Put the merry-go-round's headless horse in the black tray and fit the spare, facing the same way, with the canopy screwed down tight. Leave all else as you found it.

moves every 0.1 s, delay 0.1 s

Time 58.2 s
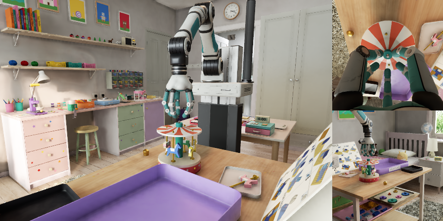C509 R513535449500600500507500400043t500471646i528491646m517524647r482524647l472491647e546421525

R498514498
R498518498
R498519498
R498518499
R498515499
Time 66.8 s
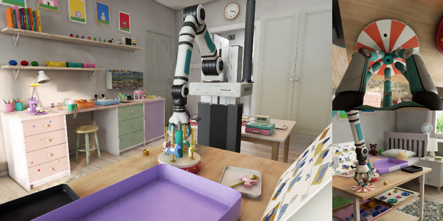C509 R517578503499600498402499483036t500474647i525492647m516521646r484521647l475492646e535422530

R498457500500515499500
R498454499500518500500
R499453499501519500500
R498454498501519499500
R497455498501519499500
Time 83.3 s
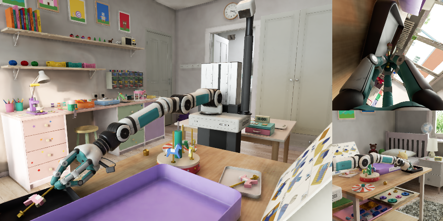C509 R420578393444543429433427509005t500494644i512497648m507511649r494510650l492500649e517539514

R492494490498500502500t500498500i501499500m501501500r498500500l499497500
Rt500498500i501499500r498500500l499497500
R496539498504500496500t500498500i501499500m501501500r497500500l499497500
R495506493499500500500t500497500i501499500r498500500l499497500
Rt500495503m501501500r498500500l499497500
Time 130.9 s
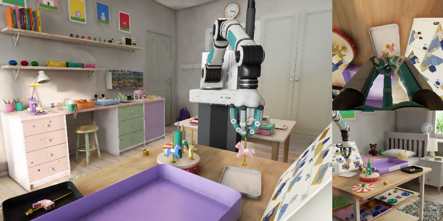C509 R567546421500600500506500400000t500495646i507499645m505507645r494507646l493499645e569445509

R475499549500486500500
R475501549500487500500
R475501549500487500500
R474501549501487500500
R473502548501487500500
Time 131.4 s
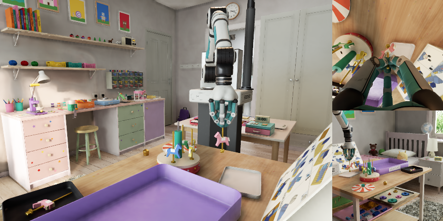C509 R554545448501600498531498405000t500495646i507499645m505507645r494507646l493499645e564427526

R470502546501486500500
R467501544500486500500
R464501542500487500500
R462501540500487500500
R457501534500486500500
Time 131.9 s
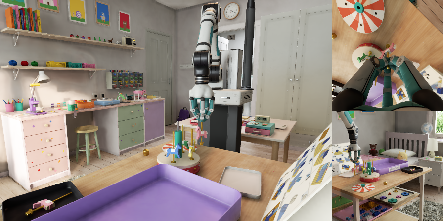C509 R537545472501600498554498416000t500495646i507499645m505507645r494507646l493499645e559417541

R452501526500486500500
R448502515501486500500
R445502506501486500500
R444501498500486501500
R446501491499486501500
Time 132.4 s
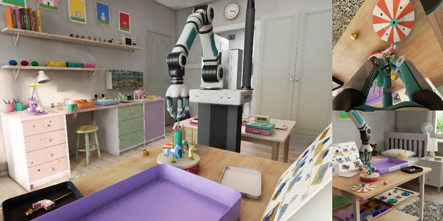C509 R511545482503600498574497432000t500495646i507499645m505507645r494507646l493499645e549417545

R453501477499486501500
R460501463500486500500
R469502455500486500500
R478503454499488501500
R494503461499491501500t500531472m476468462
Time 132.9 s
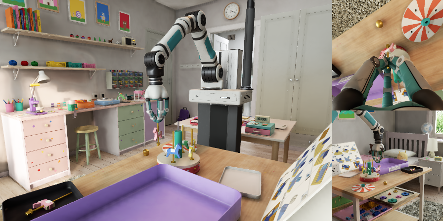C509 R490545466503600498589496454000t500495646i507499645m505507645r494507646l493499645e537428535

R509504469499494500500
R518505478
R521506485
R517506491
R511507495
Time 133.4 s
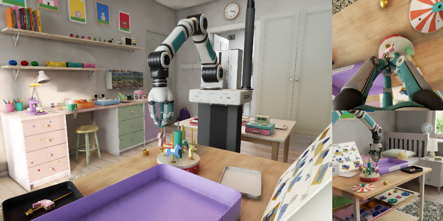C509 R497547453503600497592497461000t500495645i507500645m505507645r494507646l493499645e538435527

R504505497
hold
hold
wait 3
R497502500
hold
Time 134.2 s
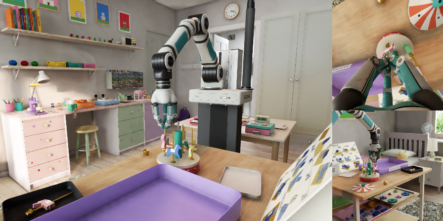C509 R499548453503600497592496460000t500495645i507500645m505508645r494507646l493499645e539435526

hold
hold
R499504499500499500500
R499507499499498500500
R498508499
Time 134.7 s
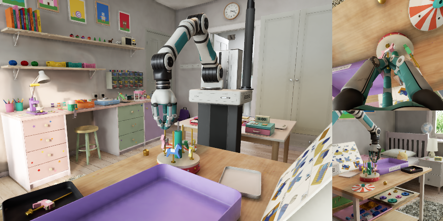C509 R499549453503600497592496461000t500495645i507500645m505508645r494507646l493499645e539435526

R498506499
R498505499
R499506499
hold
hold
R498507500501500499500
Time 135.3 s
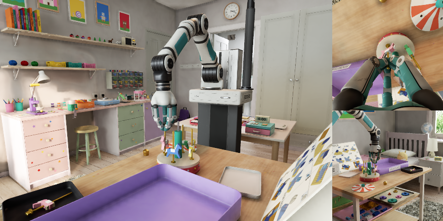C509 R499550453502600496592496462000t500495645i507500644m505508645r494507646l493499645e538435526

hold
R499506500
hold
R499503500
R499501500t500531472r526468460
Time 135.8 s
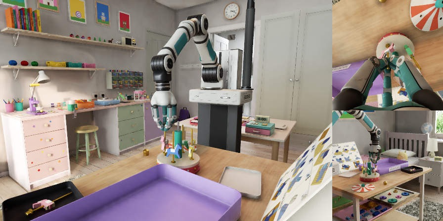C509 R499550453503600496592496462000t500495645i507500644m505508645r494507646l493499645e538436526

R499498499
R499496499
hold
hold
hold
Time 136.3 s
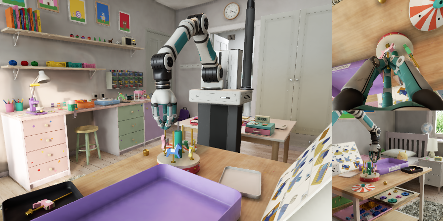C509 R499548453503600497592496462000t500495645i507500645m505508645r494507646l493499645e539435526

R498503499
R498506499499500499500
R498507499
R498506499
R498505499
R498505500
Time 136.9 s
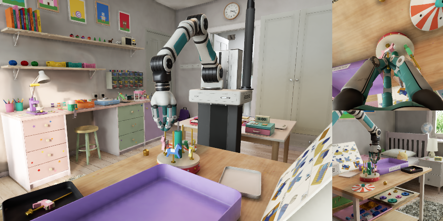C509 R499550453504600496592495462000t500495645i507500645m505508645r494507646l493499645e538435526

hold
hold
hold
R499506499
R499508499
R498509499
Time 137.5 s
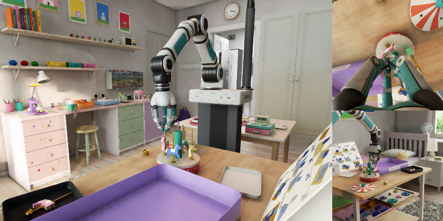C509 R499551453504600496592495462000t500495645i507500644m505508645r494507646l493499645e538436526

R498510499
R498511500
R499511500
hold
hold
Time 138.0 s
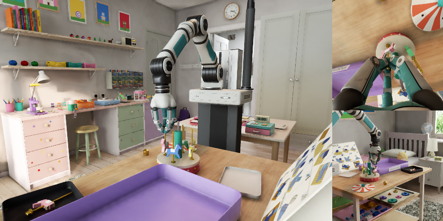C509 R499552453504600495592495462000t500495645i507500644m505508645r494507646l493499644e537437525

R499507500t500517488i478506484m486481484r516481483l522506484
R499504500t500501500i499500500m500499500r500499500l501500500
Rt500499500i501500500m500501500r500501500l499500500
hold
Rt500500499i500500499m500500499r500500499l500500499
R498501499t500499499i500500499m500500499l500500499
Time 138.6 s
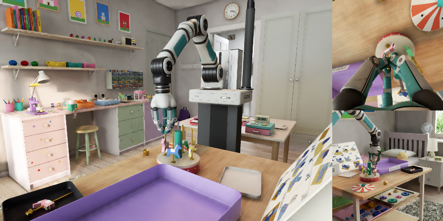C509 R499553453504600496592495462004t500493646i508499645m507510646r493510647l491498645e537437525

R498494499t500495499i504498499m502503499r498503499l496499499
R498485499t500488500i511496500m505507499r496507499l490497500
R498474499t500486501i514495501m507511500r494510499l487496501
R499469501t500486501i514495502m507511501r493510501l486495502
R502469509500503500500t500488501i512495502m507510501r493510501l487495502
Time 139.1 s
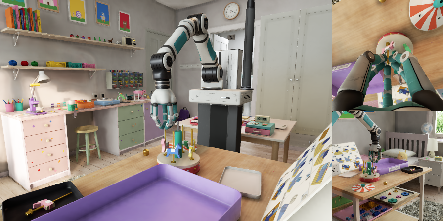C509 R499546453504600496592495462021t500482646i517496645m511516645r489515645l483496645e539434527

R506473521501506500500i507497501m504506501r496506501l492497501
R511484535501507500500i503498501m503502501l497498501
R515495545501508500500r499500500l500499500
R517501550502508500500m500499500
R517502550502508500500
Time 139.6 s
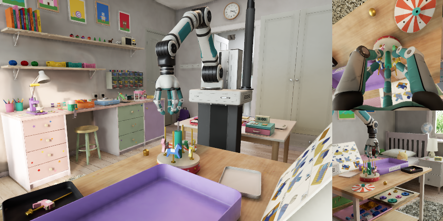C509 R504534467503600496588496453043t500470647i528491647m518524647r483524646l472491647e546421540

R517502550501508500500
R517503550501509500500
R516507549502509500500
R515514545502509500500
R509530530502510500500
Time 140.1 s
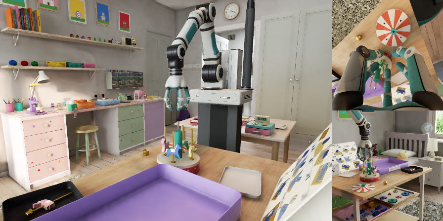C509 R514535494502600497579497439043t500470647i528491647m517524646r482524646l472491647e555411558

R504546514502510500500
R500555503502509500500
R499554500501508501500
R499550500501507501500
R499543500500505501500
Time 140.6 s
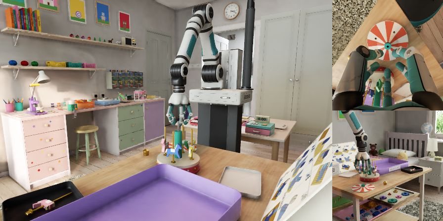C509 R517558503501600500568499426043t500470647i528491647m517524646r482524646l472491647e549415549

R499532499500503500500
R499521499
R498510499
R498504499
hold
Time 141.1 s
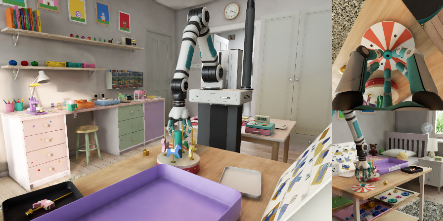C509 R517573503500600500564500423043t500470647i528491647m517524646r482524646l472491647e542423540

hold
R499508499
R499515498
R499518498
R499518499
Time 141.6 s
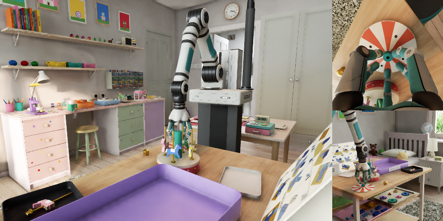C509 R517576503500600500564500423043t500470647i528491647m517524646r482524646l472491647e541424538

R499517499
R499514499
R499509500
R499504500
hold
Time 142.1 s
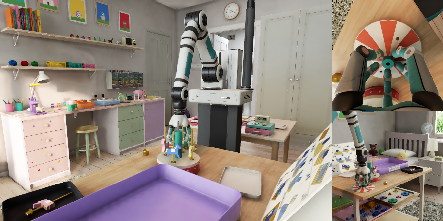C509 R517583503500600500564500423043t500470647i528491647m517524646r482524646l472491647e538429533

hold
Rt500504500i496501500m498497500r502498500l503501500
Rt500505500i495502500m497496500r503497500l505502500
Rt500505500i494502500r503497500
Rt500505500i494502500m497496500r503496500l505502500
Rt500505500i494502500m497496500r503496500l505502500
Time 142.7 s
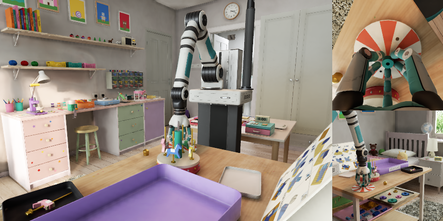C509 R517583503500600500564500423034t500476647i523493647m515520647r485521646l476492647e538429533

Rt500505500i494502500m497496500r503496500l505502500
Rt500505500i494502499m497496500r503496500l505502500
Rt500505500i498500499m497496500r503496500l501500500
Rt500501499i497501498m499498499r501499499l503500499
Rt500505497i491502496m495494496r504494496l509502496
Rt500509495i485504493m492489493r507490493l514505493
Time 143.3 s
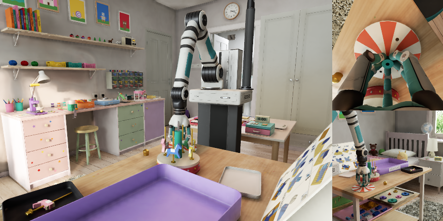C509 R517582503500600500564500423024t500481647i518495647m512516647r488517647l480494647e538429533

Rt500511494i483505491m490487491r509487492l517506491
Rl516506491
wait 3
R499497499
R499490499
R499479499500497500500
R499469500500491500500
